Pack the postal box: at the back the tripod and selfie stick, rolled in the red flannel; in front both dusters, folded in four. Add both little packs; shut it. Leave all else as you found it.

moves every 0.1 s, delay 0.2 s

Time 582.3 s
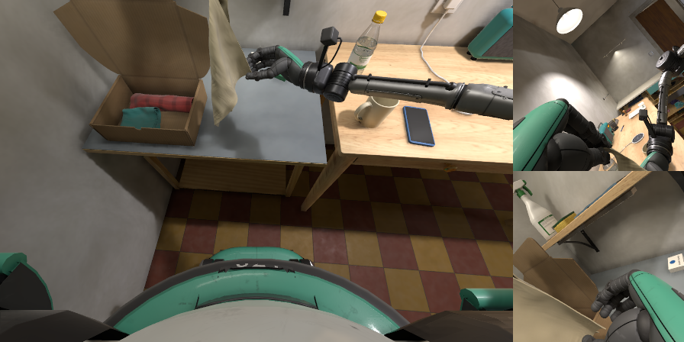C563 R498581363404525493491495599029t515525624i521569625m504569625r487570621l472572609e601544286 L483538360569572497428569503000t514458626i522449626m506452626r487453622l473451610e404517288 E500555

hold
Rt500505500i500496500m500496500r500495500l500495500
hold
Rt500505500m500496500r500495500l500495500
Rt500504500i500496500m500496500r500495500l500494500
Rt500504500i500496500m500496500r500495500l500494500
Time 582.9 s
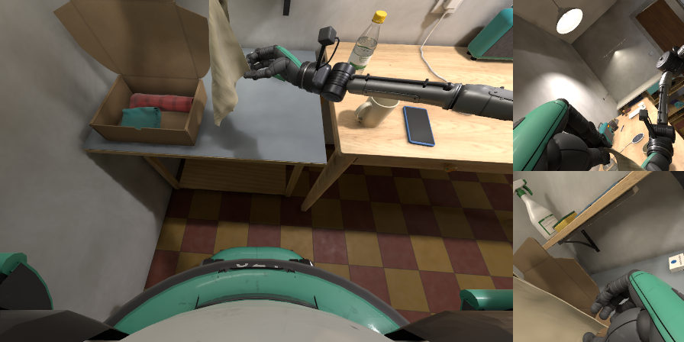C563 R497581363404525493491495599022t515529624i521566625m504566625r487566621l472568609e601544286 L483538360569572497428569503000t514458626i522449626m506452626r487453622l473451610e404517288 E500555

Rt500504500i500496500m500496500r500495500l500494500
Rt500504500i500496500m500496500r500495500l501494500
Rt500504500i500496500m500496500r500495500l501494500
Rt500504500i500496500m500496500r500495500l500494500
Rt500504500i500496500m500496500r500495500l500495500
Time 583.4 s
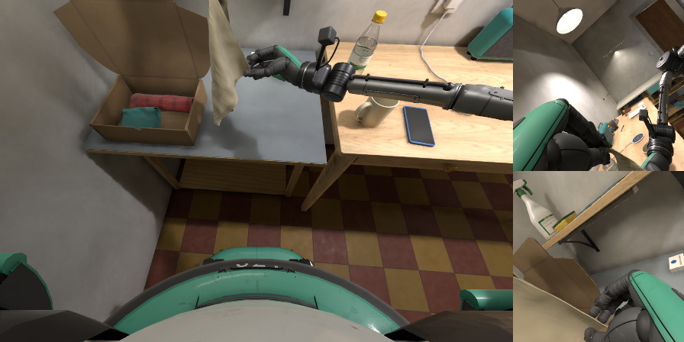C563 R497581363404525493491495599011t515534624i521560625m504560625r487559622l472559609e601544286 L483538360569572497428569503000t514458626i522449626m506452626r487453622l473451610e404517288 E500555

Rt500505500i500496500m500496500r500495500
Rt500505500i500496500m500496500r500495500l500495500
Rt500505500i500495500m500495500r500495500l500495500
Rt500506500i500495500m500495500r500495500
Ri500494500m500495500
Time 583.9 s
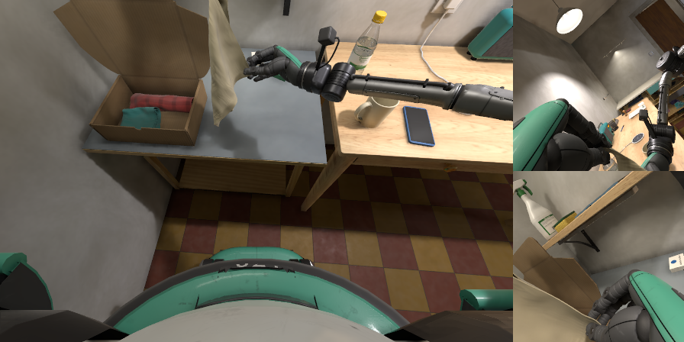C563 R497581363404525493491495599000t515540625i521555626m504555625r487551622l472552610e601544286 L483538360569572497428569503000t514458626i522449626m506452626r487453622l473451610e404517288 E500555

Rt500505499i500493498m500494499
Rt500509497i500494498m500496498
Rt501522492i499489496m500493496
Rt503532487i498486494m500492496
Rt503535485i498484493m501492496
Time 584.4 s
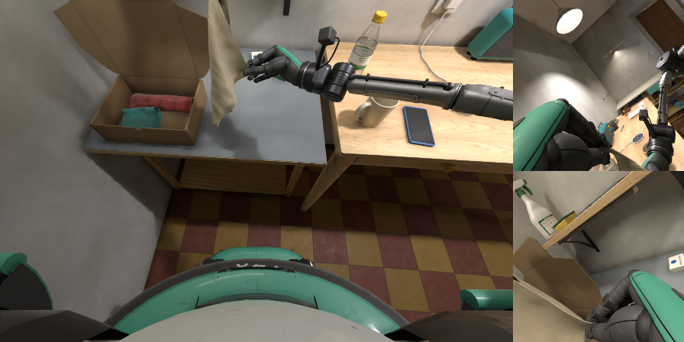C563 R497581363404525493491495599000t515539626i521550625m504550626r487547622l472549610e601544286 L483538360569572497428569503000t514458626i522449626m506452626r487453622l473451610e404517288 E500555

hold
hold
hold
hold
hold
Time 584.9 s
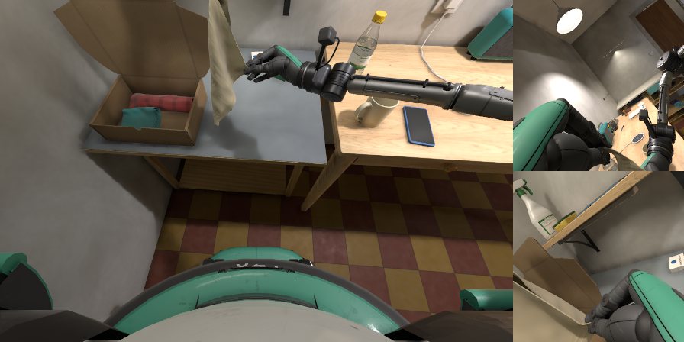C563 R497581363404525493491495599000t515544625i523549625m505549625r487547622l472549610e601544286 L483538360569572497428569503000t514458626i522449626m506452626r487453622l473451610e404517288 E500555

hold
hold
hold
hold
hold
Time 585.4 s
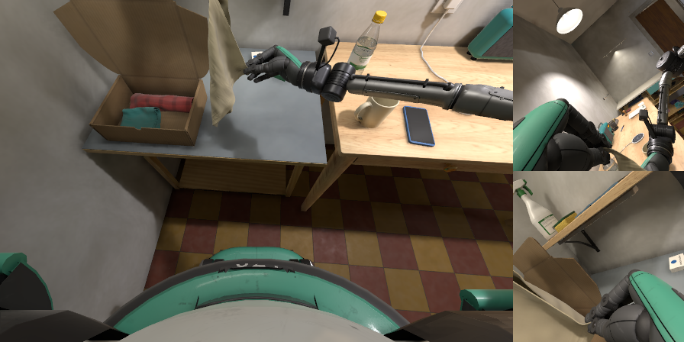C563 R497581363404525493491495599000t515544625i523550625m505549625r487547622l472549610e601544286 L483538360569572497428569503000t514458626i522449626m506452626r487453622l473451610e404517288 E500555

hold
hold
Rm500492496
hold
hold
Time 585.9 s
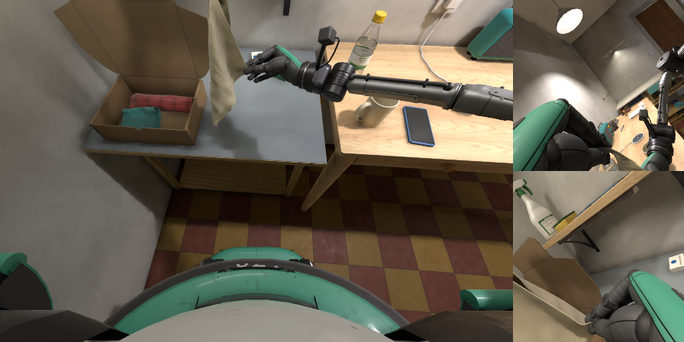C563 R497581363404526493491495599000t515544625i523550625m505550625r487547622l472549610e601544286 L483538360569572497428569503000t514458626i522449626m506452626r487453622l473451610e404517288 E500555

hold
hold
hold
hold
hold
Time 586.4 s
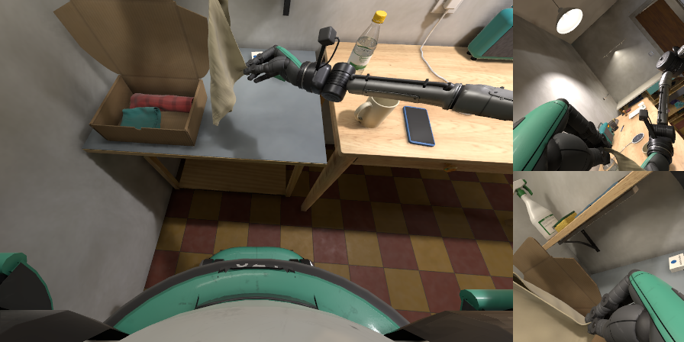C563 R497581363404526493491495599000t514544625i522550625m504550626r487547622l472549610e601544286 L483538360569572497428569503000t514458626i522449626m506452626r487453622l473451610e404517288 E500555

hold
hold
hold
hold
hold
hold
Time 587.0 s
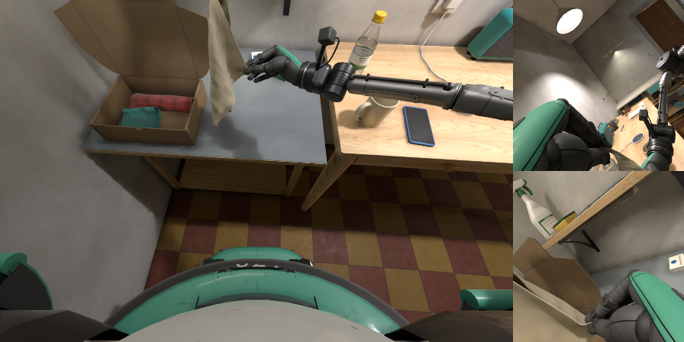C563 R497581363404525493491494599000t514544625i522550625m504550626r487547622l472549610e601544286 L483538360569572497428569503000t514458626i522449626m506452626r487453622l473451610e404517288 E500555

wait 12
Le503491501
Le504486500
Le505485501
R502499499501500498500 L500501499500499500500
R506496499502500494500 L498503498499494501500e491492492
R510494499504501490500 L495506498499489503500
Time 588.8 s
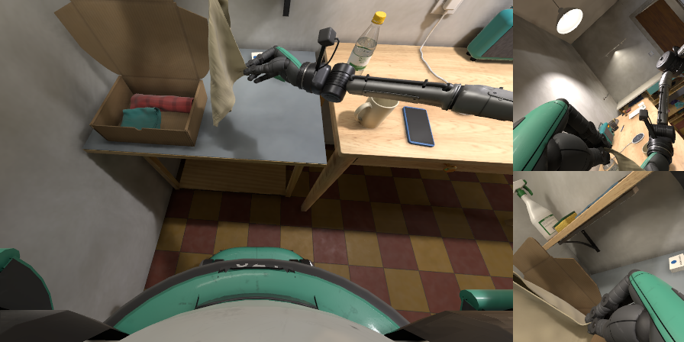C563 R497582364404525493491495599000t514544625i522550625m504550626r487547622l472549610e601544286 L483538361569572497428569503000t514458626i522449626m506452626r487453622l473451610e405513288 E500555

R512492498505501488500 L494506497499488503500
R511495497504500488500 L495507497499488503500
R511493499504499489500 L495506498500488503500
R510494499504499489500 L495506498500487503500
R510493498504500489500 L495507498499487503500
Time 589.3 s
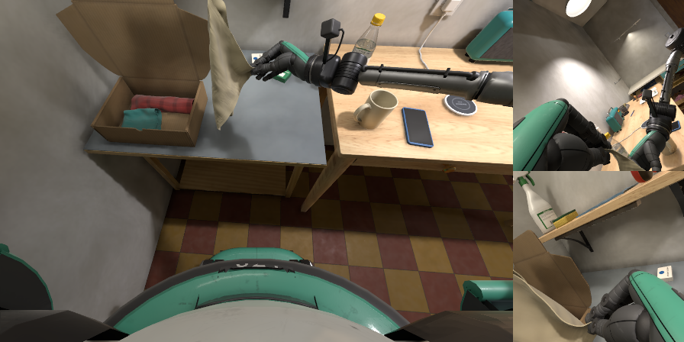C563 R502580363409542496491489599000t514544625i522550625m504550626r487547622l472549610e604537285 L481542361566575508426566489000t515458626i522448626m506452626r487453622l473451610e398511282 E500555

R509493498504500489500 L496506497499488503500
R508493498504500488500 L496506497499488503500
R507493498505500488500 L496506498499488503500
R506494498505500489500t504531486 L496507498499488503500
R505494498504499489500 L497507498500488503500
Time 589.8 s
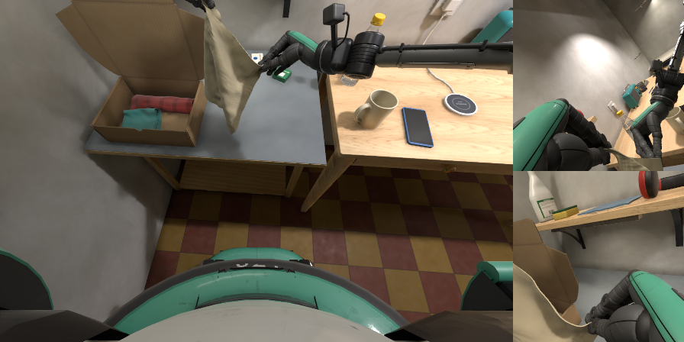C563 R508578363420560500488484598000t514544625i522550625m504550626r487547622l472549610e606525284 L479546360558579521427562471000t515458626i522448626m506452626r487453622l473451610e391509274 E500555

R504493498504499488500 L497506498500488503500
R504493498504500489500t504532485i497482492m501490495 L497506498499488503500
R503494497504501490500 L497506498498488503500
R502494497503502491500i497482492 L498506498498488503500
R502494497503502491500 L499506498498488504500
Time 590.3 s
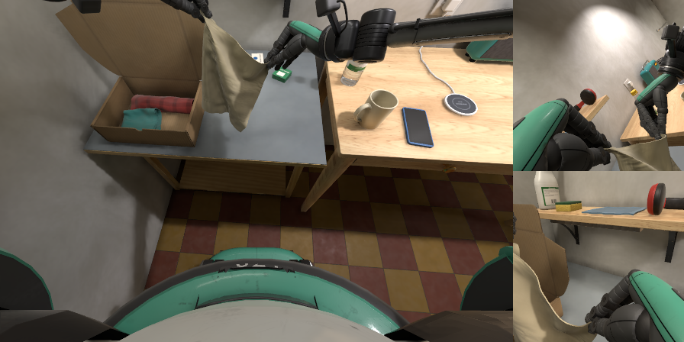C563 R511575362434575505484479596000t514544625i522550626m505550626r487547622l472549610e605513283 L476550359548582532432557454000t515458626i522448626m506452626r487453622l473451610e389506268 E500555

R502494498503502491500 L498506498498489504500
R502495498503502493500m499489495 L498505499499491503500
R502496498503501495500 L499503500500492502500
R501496498502501495500 L499502500500493502500e501499499
R501495498502501494500e499497499 L499504498499492503500
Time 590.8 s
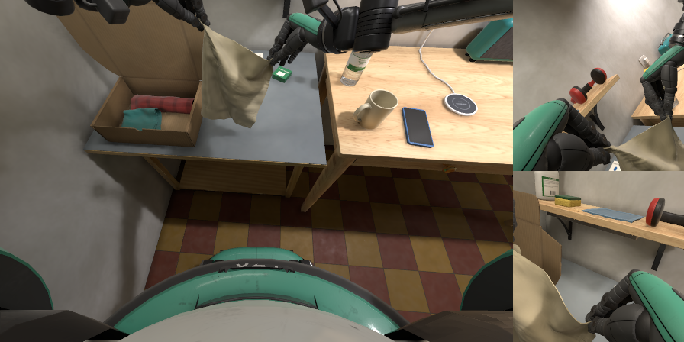C563 R513572361446583512484476596000t515545625i522551626m506551626r487547622l472549610e603507282 L474553359536585538440552439000t515458626i522448626m506453626r487453622l473451610e391498266 E500555

R501494498503502492500e502501499 L497507497497489503500e498505500
R501492498504502491500e502501499 L498506497498488503500e498506502
R502493497504502491500 L498507498498488504500e498508504
R501494496503502491500 L498507498498488504500e499510506
R501494497503502491500 L499506499498488504500e500509507
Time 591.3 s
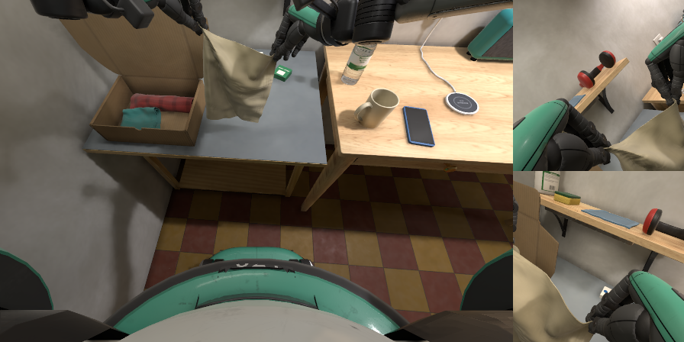C563 R514569360458589519484472595000t514545625i522551626m504550626r487547622l472549610e604506280 L473556358524588541449548428000t515458626i522448626m506453626r487453622l473451610e390498265 E500555

R500493498504502491500e496495501 L498506499498488503500e502508508
R500494497504502492500e499501502 L499507498498488503500e503508509
R500493497504502492500e497499502 L499506499499488503500e504508511
R500493497504502491500e494494502 L499506499499488504500e505507512
R499493497503502491500 L499506498498488504500e508505513
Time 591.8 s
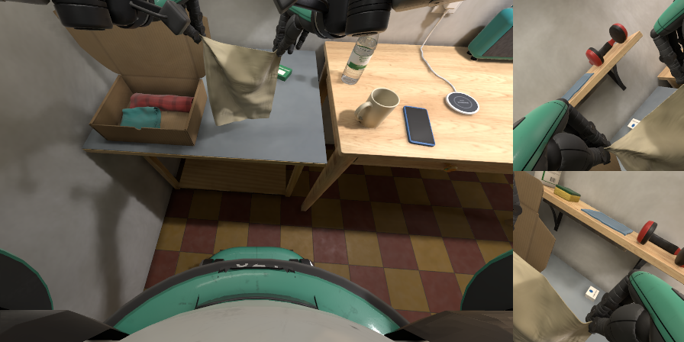C563 R515566359473593526483469593000t514545625i522551626m504551627r487547622l472549610e602503280 L471559357509591541464542417000t515458626i522448626m506453626r487453622l473451610e391502269 E500555

R499494497503502491500 L499507498498488504500e511502514
R499495497503502494500 L500504499499491502500e509499510
R500498499501501497500 Le504499504
L500500500
hold
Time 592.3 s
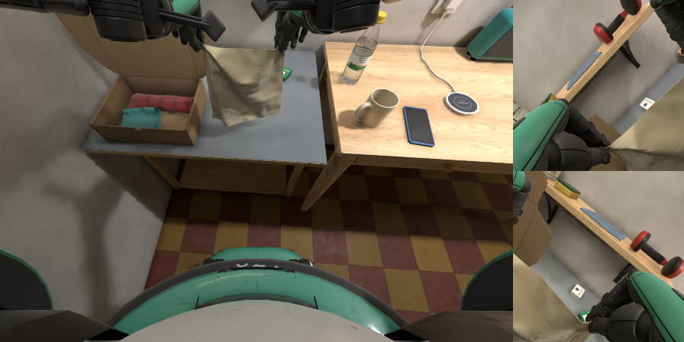C563 R516563357488594533481466592000t514545625i522551626m504551627r487547622l472549610e599499281 L470563356495592540480538410000t515458626i522448626m506453626r487453622l473451610e395505275 E500555

R499499499
hold
hold
hold
hold
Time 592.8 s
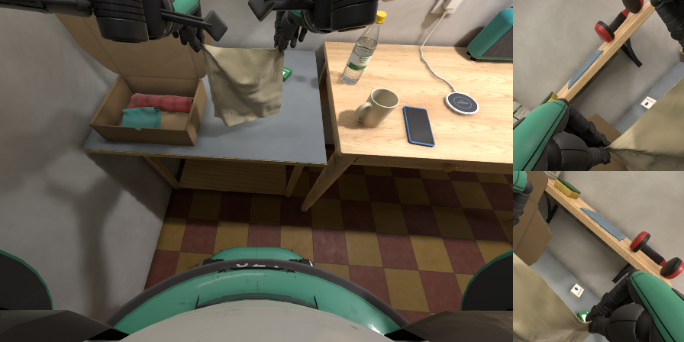C563 R516563357489594532481466592000t514545625i522551626m504551627r487547622l472549610e598499282 L470563357495592540480538410000t515458626i522448626m506453626r487453622l473451610e395505275 E500555

R500500500
hold
hold
hold
hold
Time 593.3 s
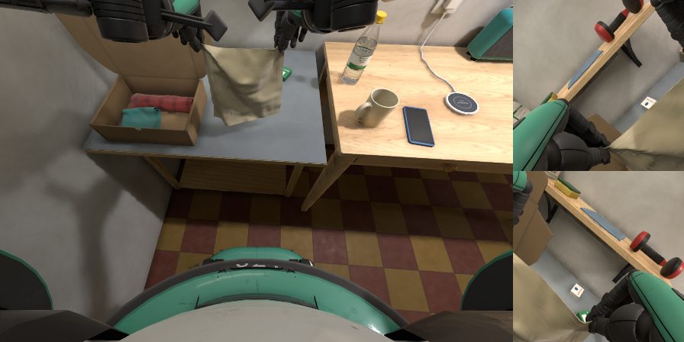C563 R516563358489594532481466592000t514545625i522551626m504551627r487547622l472549610e598499282 L470563357495592540480538410000t515458626i522448626m506453626r487453622l473451610e395505275 E500555

hold
hold
hold
hold
hold
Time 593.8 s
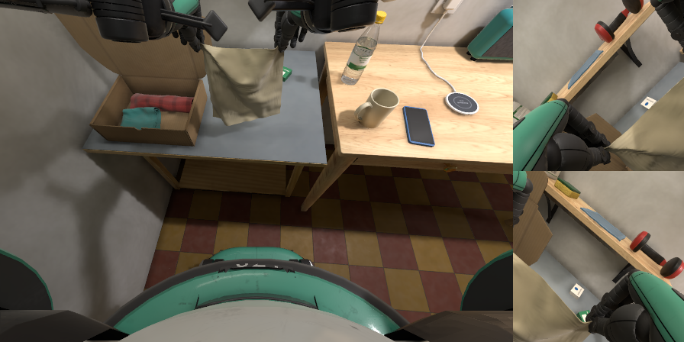C563 R516563358489594532481466592000t514545625i522551626m504551627r487547622l472549610e598499282 L470563357495592540480538410000t515458626i522448626m506453626r487453622l473451610e395505275 E500555

hold
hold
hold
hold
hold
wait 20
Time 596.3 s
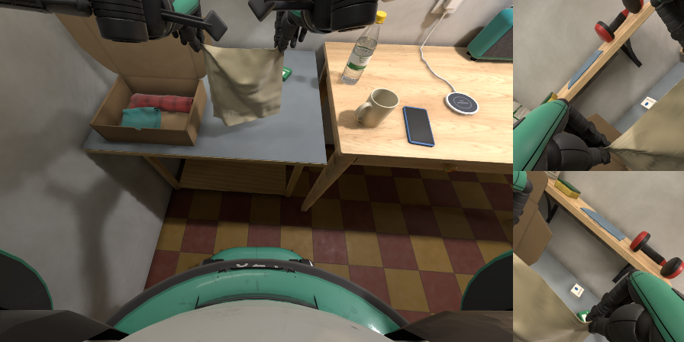C563 R516563358489594532481466592000t514545625i522551626m504551627r487547622l472549610e598499282 L470563357495592540480538410000t515458626i522448626m506453626r487453622l473451610e395505275 E500555

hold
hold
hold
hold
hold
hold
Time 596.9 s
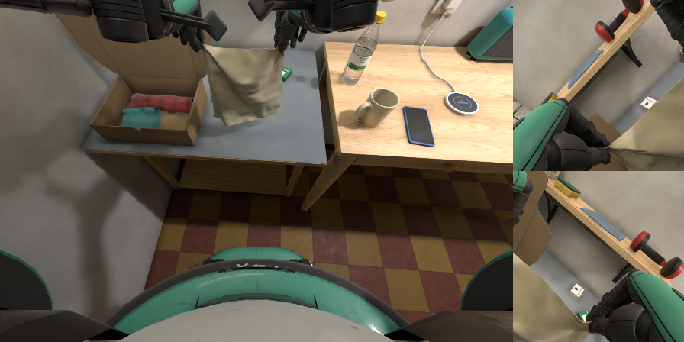C563 R516563358489594532481466592000t514545625i522551626m504551627r487547622l472549610e598499282 L470563357495592540480538410000t515458626i522448626m506453626r487453622l473451610e395505275 E500555

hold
R501500500
L499500499
R502500499 L498500500
R502499499 L498499500
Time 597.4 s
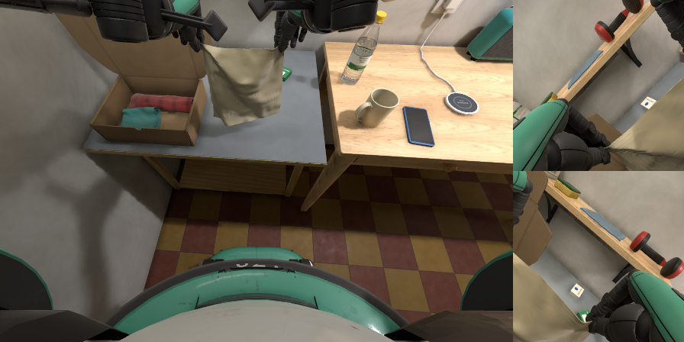C563 R516563358489594532481466592000t514545625i522551626m504551627r487547622l472549610e598499282 L470563357495592540480538410000t515458626i522448626m506453626r487453622l473451610e395505275 E500555

L498499500
R501500500
R502500500 L499500499
L498500500
R502499499 L498500500
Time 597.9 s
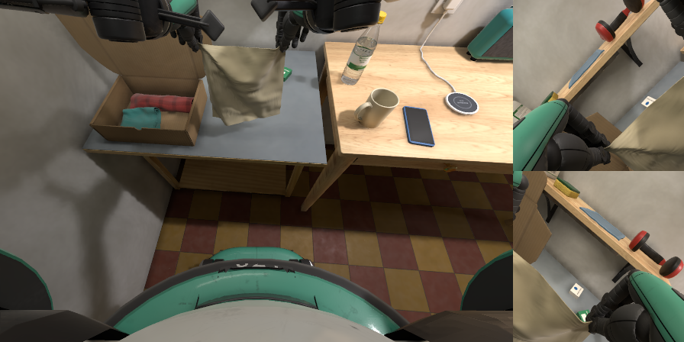C563 R516563357489594532481466592000t514545625i522551626m504551627r487547622l472549610e599499281 L469563357495592540480538410000t515458626i522448626m506453626r487453622l473451610e394505275 E500555

L498499500
R502500500
R502500500 L498500500
R502500500 L498500500
R502499500 L498500499
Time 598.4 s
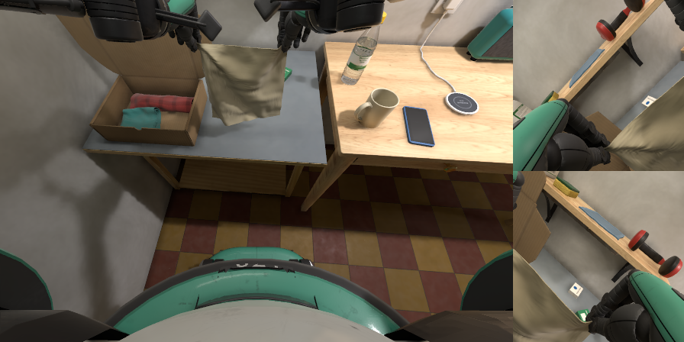C563 R517563357489594532481466592000t514545625i522551626m504551627r487547622l472549610e600499281 L469563357495592540480538410000t515458626i522448626m506453626r487453622l473451610e394505274 E500555

R502499500
L498499500
R501500500 L498499500
R502500500 L498500500
hold
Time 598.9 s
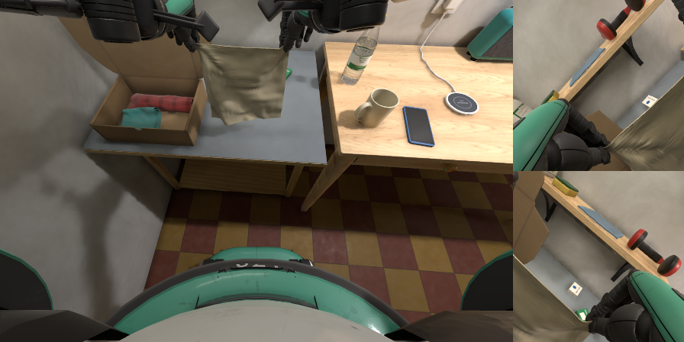C563 R518563357489594532481466592000t514545625i522551626m504551627r487547622l472549610e600499280 L468563357495592540480538410000t515458626i522448626m506453626r487453622l473451610e393506274 E500555

R502499499 L498500500
hold
hold
hold
hold
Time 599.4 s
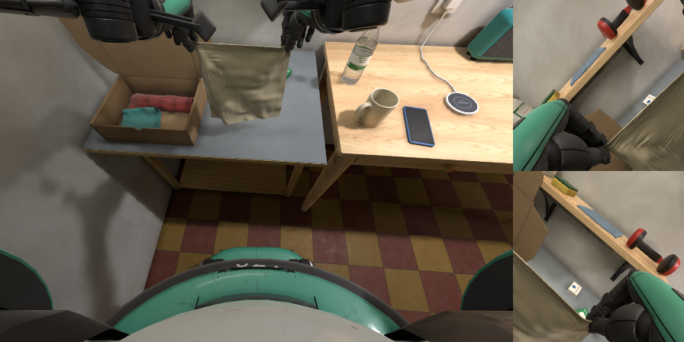C563 R519563357489594532481466592000t514545625i522551626m504551627r487547622l472549610e601500280 L467563357495592540480538410000t515458626i522448626m506453626r487453622l473451610e392506273 E500555

hold
hold
hold
hold
hold
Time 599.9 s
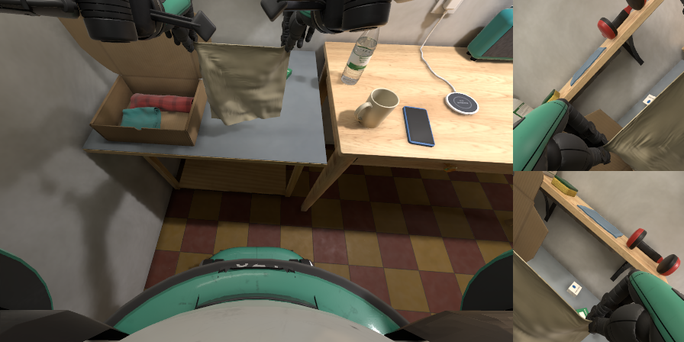C563 R519563357489594532481466592000t514545625i522551626m504551627r487547622l472549610e601500280 L467563357495592540480538410000t515458626i522448626m506453626r487453622l473451610e392506273 E500555

hold
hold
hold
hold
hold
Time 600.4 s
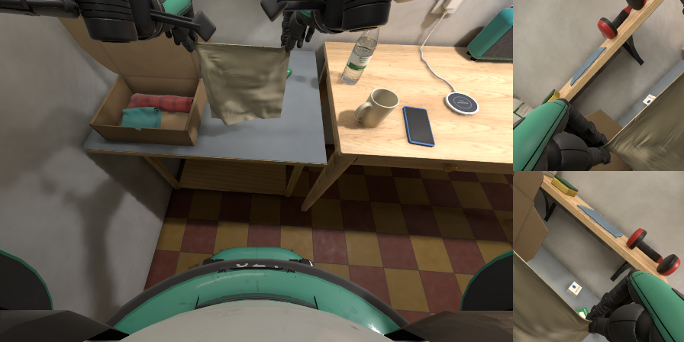C563 R519563357489594532481466592000t514545625i522551626m504551627r487547622l472549610e601500280 L467563357495592540480538410000t515458626i522448626m506453626r487453622l473451610e392506273 E500555

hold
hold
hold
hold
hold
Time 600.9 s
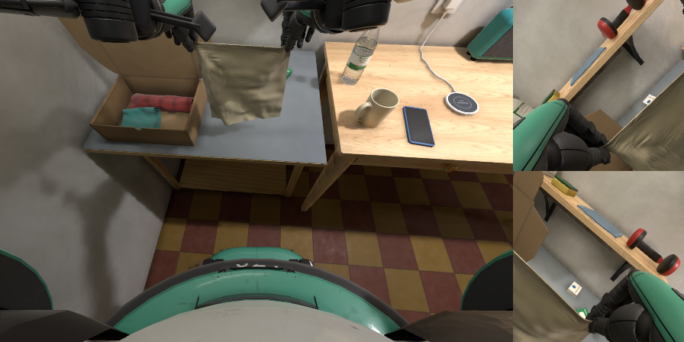C563 R519563357489594532481466592000t514545625i522551626m504551627r487547622l472549610e601500280 L467563357495592540480538410000t515458626i522448626m506453626r487453622l473451610e392506273 E500555

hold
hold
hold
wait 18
R504501503501498500500 L505500494499497500500
R507502505502495500500 L509501489499495500500
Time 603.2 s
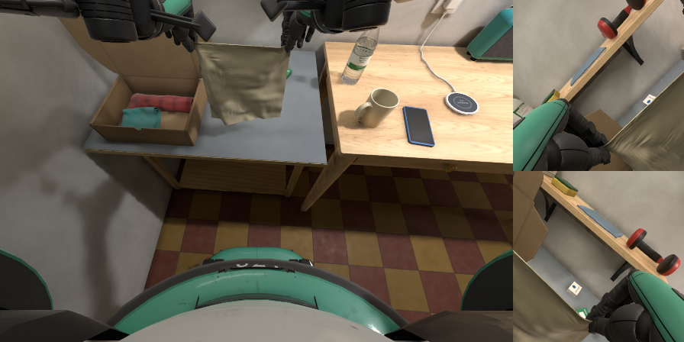C563 R519563357489594532481466592000t514545625i522551626m504551627r487547622l472549610e601500280 L467563357495592540480538410000t515458626i522448626m506453626r487453622l473451610e392506273 E500555

R509502506502494500500 L512502487499494501500
R508501507502494500500e510510496 L512502487499494501500
R507501507502494499500e511514497 L513502487499494500500
R506502506502494499500e509511497 L513502487499494500500
R506501506502494499500 L513501488499494500500
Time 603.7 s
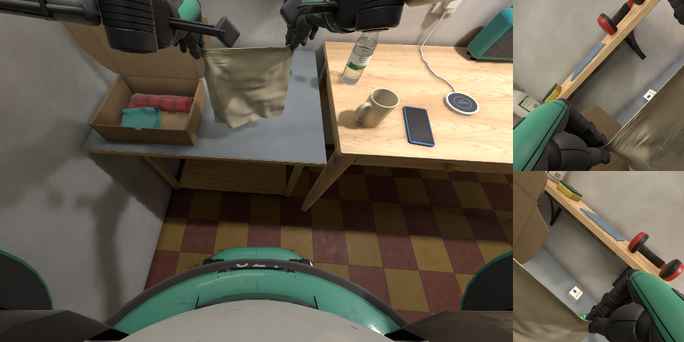C563 R522563360486593534473464589000t514545625i522551626m504551627r487547622l472549610e605502278 L471564351491592537488536408000t515458626i522448626m506453626r487453622l473451610e396504277 E500555

R506501506502494499500 L513502488499495500500
R506501506501494499500 L513502488500495501500
R506502506500494499500e503503498 L513502488500494501500
R505502506500494499500e504507499 L514502488499494500500
R504502506501495499500 L514501488499494500500
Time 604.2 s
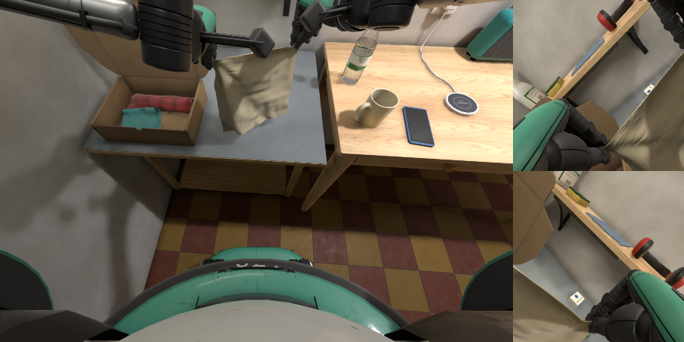C563 R526565364485593535462462584000t514545625i522551626m504551627r487547622l472549610e608506277 L478565344486592536498536407000t515458626i522448626m506453626r487453622l473451610e404502283 E500555

R504501505501495499500 L515500489499494500500
R504501505501494499500e501502499 L515502489499495500500e521494510
R503500505501494499500e500503501 L515502489499495500500
R504501505501495499500e501502500 L515502489499494500500
R503502504501494499500 L515501489499494500500
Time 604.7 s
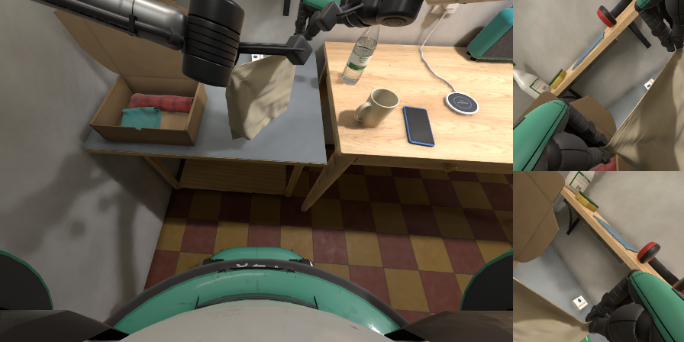C563 R528565367483593534453462580000t513545625i522551626m504551627r487547622l472549610e609507276 L486566338483593533508534406000t515458626i522448626m506453626r487453622l473451610e415500289 E500555

R503502504501494499500e499500501 L515501490500494500500
R502501504501495499500e499500501 L514502491500495500500
R502500504501496500500e499500501 L514501492499496500500
R501500503500496500500e498498501 L513501493499496500500
R501502502500496499500e498498501 L512501493500496500500
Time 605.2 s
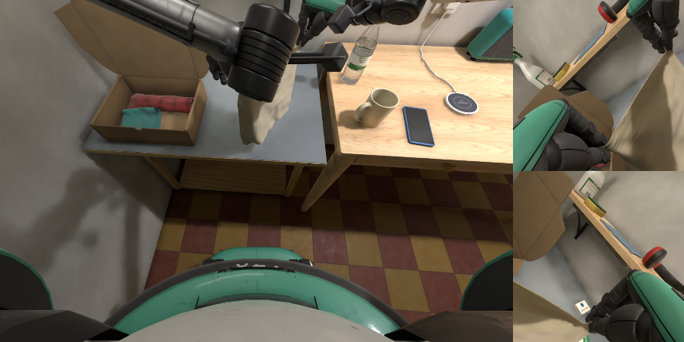C563 R529567369481592534445462574000t513545625i522551626m504551627r487547622l472549610e608508277 L493567333480593530517534408000t515458626i522448626m506453626r487453622l473451610e426499294 E500555

R501501502501495499500e499500501 L512501493500496500500
R501500502501495499500 L512500494499495500500t503467485
R502500502501496499500 L512501494499495500500
R501501502501496499500 L513501494500496500500
R501501501501496499500 L513501494500496500500
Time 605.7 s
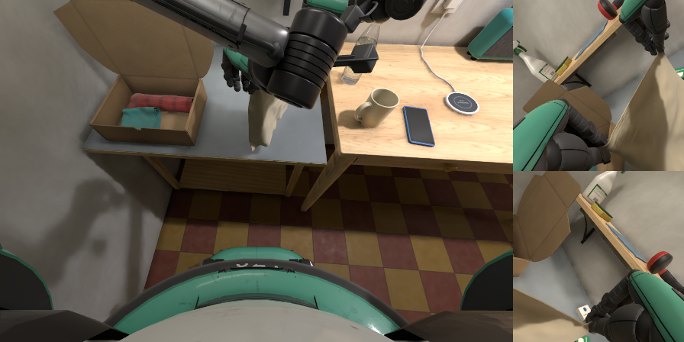C563 R530567371480592533438462569000t513545625i522551626m504551627r487547622l472549610e607507277 L500567329477593527525533409000t515458626i522448626m506453625r487453622l473451610e436500296 E500555

R501501501501496500500 L513501494500496500500
R501501501501496500500 L513501494499496499500e517501501
R501501501501496499500 L513501494499496499500e518497499
R500501501501496499500 L513501494500496500500e519498499
R500501501501495500500 L514501494500496500500
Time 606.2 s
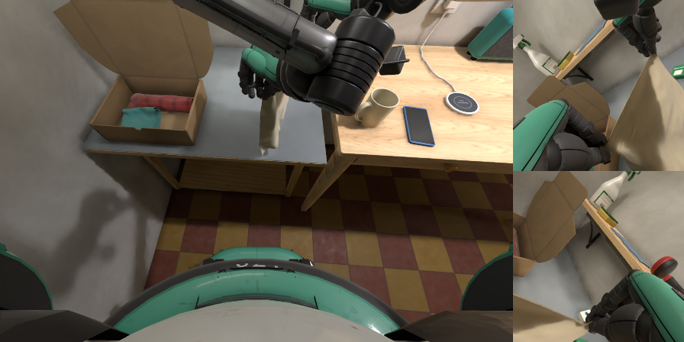C563 R530568371478592533433462563000t513545625i522551626m504551627r487547622l472549610e609511278 L507568326476594525532532411000t515458626i522448626m506453625r487453622l473451610e446502298 E500555

R500501500501495499500 L514501495500496500500
R501501500501496499500 L514501496499496500500e515512503
R500501500501496500500 L514501495499496500500e514518505
R500501500501496500500 L515501495500495499500e516519503
R500501499501496499500 L517501495500495500500e520509499
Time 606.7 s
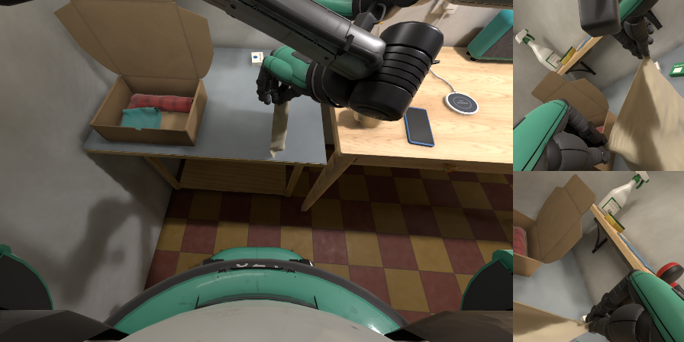C563 R530569372477592532427462557000t513545625i522551626m504551627r487547622l472549610e610518278 L514569323474594522539531413000t515457626i522447626m506453625r487453622l473451610e455504298 E500555

R500501499501496499500 L518501495500496500500e522503496
R500500499501496500500 L517501496500496500500e522499494
R499501499501495500500 L515501496500496499500e520497494
R499501499501495499500 L511501497500496499500e515498495
R499502500501496499500 L507502498499496500500e511500497
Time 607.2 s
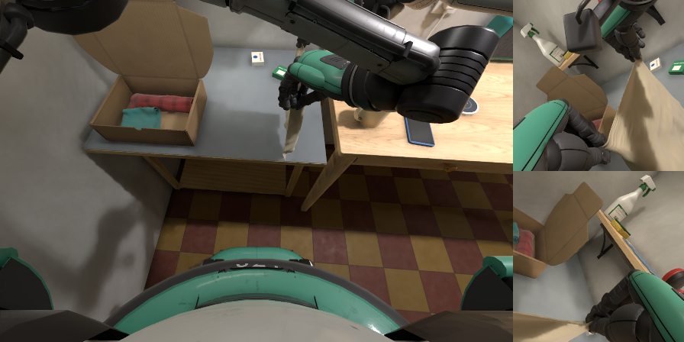C563 R530569371475591532423461551000t513545625i522550626m504551627r487547622l472549610e611522278 L523570321472594520546531417000t515457626i522447626m506453625r487453622l473451610e466509297 E500555

R497507500 L501506499
R495510500 L497510499
R492514499 L493514499
R490515500 L490515500e492512506
R489513500 L488513500
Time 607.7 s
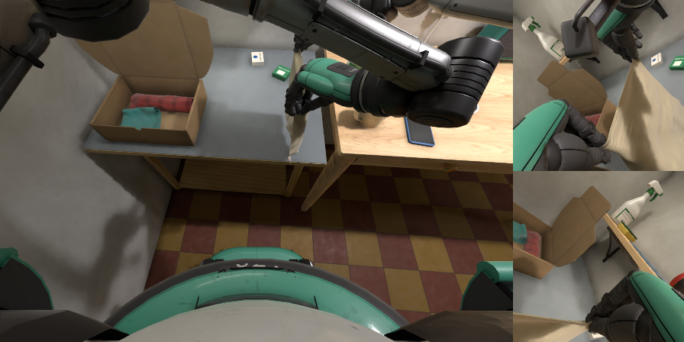C563 R529573371475591531420462547000t513545625i522550626m504551627r487547622l472549610e610525279 L525573320471594518550531419000t515457626i523447626m506453625r487453622l473451610e470509296 E500555

R488511501 L488510500
R485508500 L486508500
R484508500 L484508499
R483506501 L483507500
R482507501 L482506500e483507505
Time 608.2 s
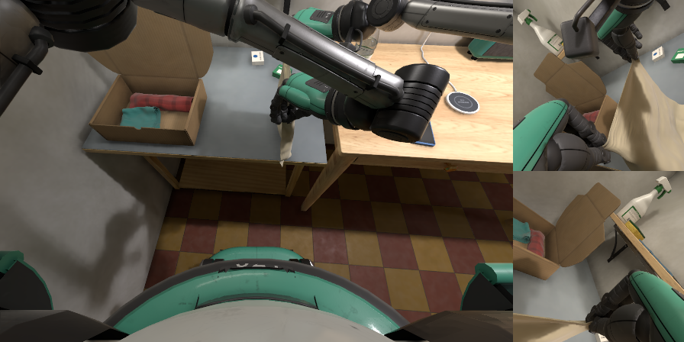C563 R522579371475591531420462547000t513545625i522550626m504551627r487547622l472549610e607526282 L518579320472594518550530419000t515457626i523447626m506453625r487453622l473451610e465513298 E500555

R482507501 L482506500
R483506501 L483507501
R484506500e487494509 L484507500e488496501
R483505500e486493509 L484506500e490489500
R483505501e486495509 L483505500e492485498
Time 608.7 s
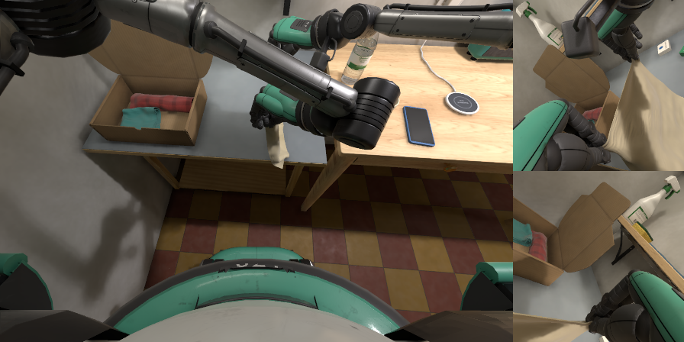C563 R513583372475591531420462547000t513545625i522550626m504551627r487547622l472549610e601526287 L509583321472594518550530419000t515457626i523447626m506453625r487453622l473451610e457515301 E500555

R483507501e486497509 L483505500e490490499
R484505501e486495508 L483505501e488495500
R484505501e485495508 L484506501
R484505501e485496508 L485505501
R485507501e486498507 L486506500
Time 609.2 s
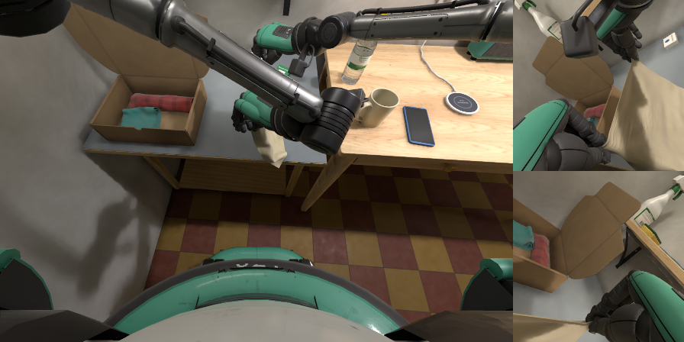C563 R504586372475591531420462547000t513545625i522550626m504551627r487547622l472549610e594523292 L500587321472594518550530419000t515457626i523447626m506453625r487453622l473451610e451511300 E500555

R487508501e486499507 L487508500
R488507501e486497506 L487508500
R489509501e486499506 L488509500
R488509501e487500505 L489509500
R489510501e488503505 L490510500
